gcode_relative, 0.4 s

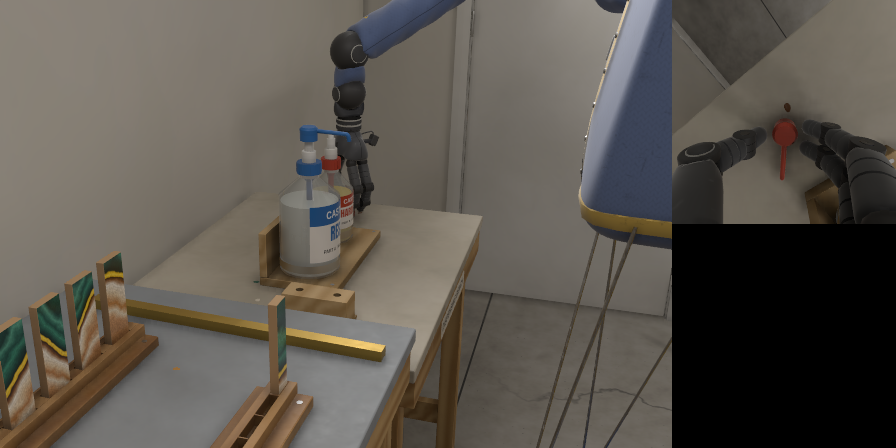R 745 -358 37, 0 0 -100, -81 59 0, 43, tips 0 -34 176, 15 32 178, -15 32 178. Base. Camera 75 1331 667, 36 -86 -36, -92 -38 0

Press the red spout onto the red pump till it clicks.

G91 G1 X-0.6 Y-0.2 Z-9.5 A0.0 B0.0 C0.0 S33.2
M100 (thumb) 0.0 3.9 0.5
M100 (index) 0.0 -4.2 0.4
M100 (middle) 0.0 -4.1 0.2
